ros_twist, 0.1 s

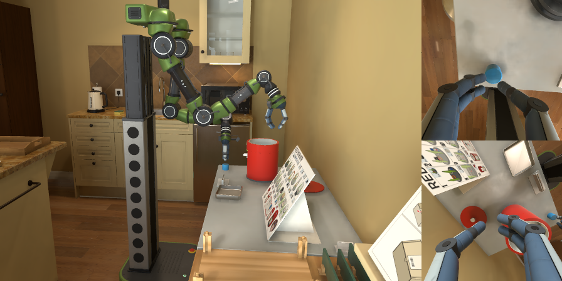R 623 -177 333, 1 0 -100, -89 45 -1, 20, tips 0 -19 146, 12 18 147, -12 18 147. L 358 130 73, 0 0 -100, 0 -100 0, 20, tips 0 19 145, 12 -18 147, -12 -18 146. Base. Camera 485 -1899 656, -10 97 -23, 99 11 1

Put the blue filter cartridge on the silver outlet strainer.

right_twist: {linear: {x: 0.000, y: 0.000, z: 0.000}, angular: {x: 0.00, y: 0.00, z: 0.00}}
right_gripper: {position: 0.019}
right_thumb: {thumb_x: 0.000, thumb_y: 0.000, thumb_z: 0.000}
right_index: {index_x: 0.000, index_y: 0.000, index_z: 0.000}
right_middle: {middle_x: 0.000, middle_y: 0.000, middle_z: 0.000}
left_twist: {linear: {x: 0.003, y: -0.006, z: -0.028}, angular: {x: 0.00, y: 0.00, z: 0.00}}
left_gripper: {position: 0.039}
left_thumb: {thumb_x: 0.000, thumb_y: 0.085, thumb_z: 0.000}
left_index: {index_x: 0.000, index_y: -0.081, index_z: -0.005}
left_middle: {middle_x: 0.000, middle_y: -0.079, middle_z: 0.000}
cmd_vel: {linear: {x: 0.000, y: 0.000}, angular: {z: 0.00}}
